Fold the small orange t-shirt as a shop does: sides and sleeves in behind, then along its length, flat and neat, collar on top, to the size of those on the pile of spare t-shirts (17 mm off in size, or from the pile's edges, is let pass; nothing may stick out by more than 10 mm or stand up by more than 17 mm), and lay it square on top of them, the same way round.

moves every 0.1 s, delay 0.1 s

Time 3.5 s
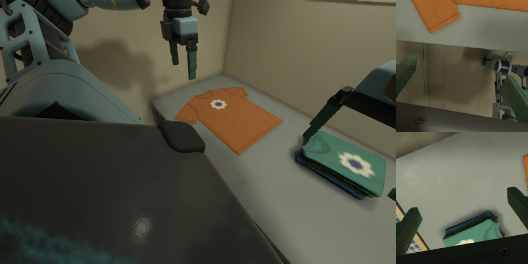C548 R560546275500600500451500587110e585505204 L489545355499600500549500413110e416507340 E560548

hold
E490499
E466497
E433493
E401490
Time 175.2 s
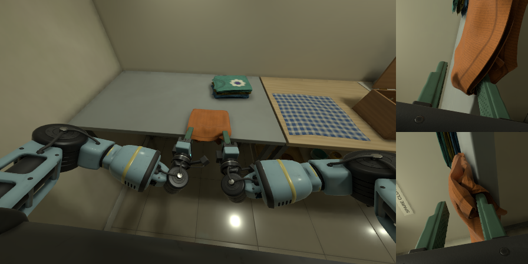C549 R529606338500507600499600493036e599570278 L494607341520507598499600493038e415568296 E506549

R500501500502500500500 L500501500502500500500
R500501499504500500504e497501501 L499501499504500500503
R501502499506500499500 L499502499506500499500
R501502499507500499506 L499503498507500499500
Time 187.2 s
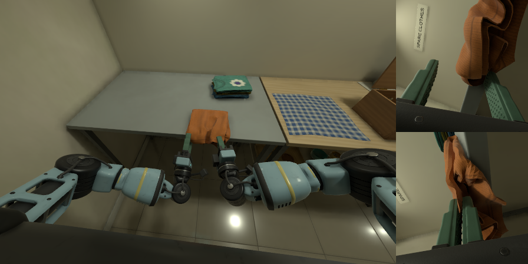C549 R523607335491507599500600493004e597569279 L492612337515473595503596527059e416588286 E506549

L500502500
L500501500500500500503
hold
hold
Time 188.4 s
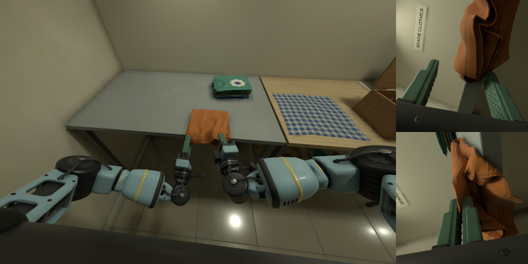C549 R525603335492511599499599489004e600566279 L491613336515474595502596527059e416589285 E506549

R508485501495502500500 L499500495498500500500
R509486501495502500500e508485500 L499500495498500500495e499498502
R510487501495503500500e508485500 L500500495497500500500
R511487502495503500500e507486499 L500500495497500500497
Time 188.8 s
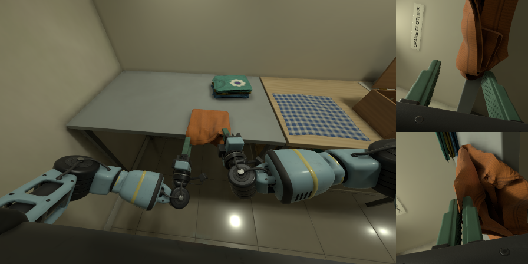C549 R528596336495520598498598480004e603561278 L491613334515477596502597523054e415588285 E506549

R512488502495503500500 L499500496497500500500
R512489502495503500500 L499500496496500501496
R513490501496503500500 L500499498495500501500
R514491501497504499500 L501498499495501500496
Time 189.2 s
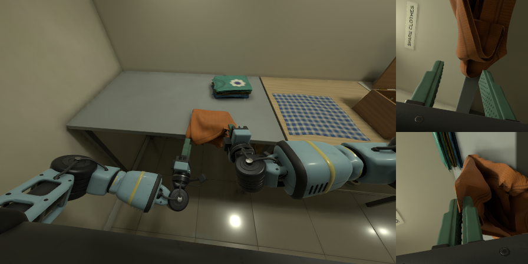C549 R533592336499526596498596474004e607555277 L491613332516482597502598518047e414588285 E506549

R514493501497504499500 L502497499495501500500
R514493501497504499500 L502496499495501501500
R512495500498504499500 L501496500496501501500
R508497500499503499500 L501497500497501500500
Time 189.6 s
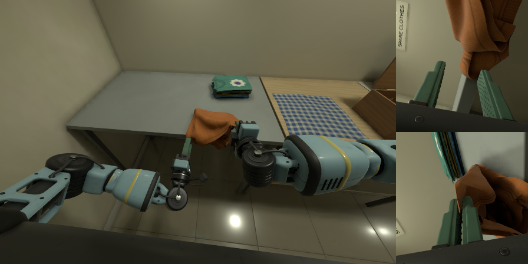C549 R539588337505531595497595470004e611552276 L492612331517489598501599511043e412586286 E506549

hold
R501499500 L500500500500500500497
hold
R500500500
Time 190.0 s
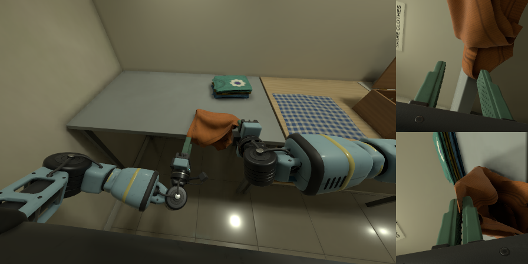C549 R541587337507531595497595469004e611552275 L492611332518492598501600508040e412586286 E506549

hold
hold
hold
hold
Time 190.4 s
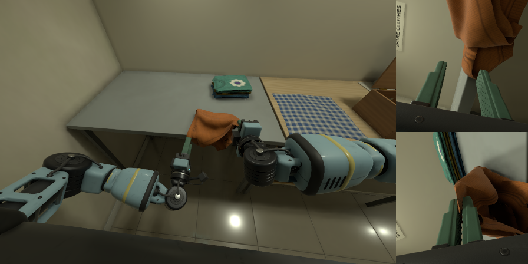C549 R541587337507531595497595469004e611552275 L492611331518492598501600508040e412586286 E506549

L501501498499500500504
L501502495499501500510
L502503492499501500500
L503503490499501501509
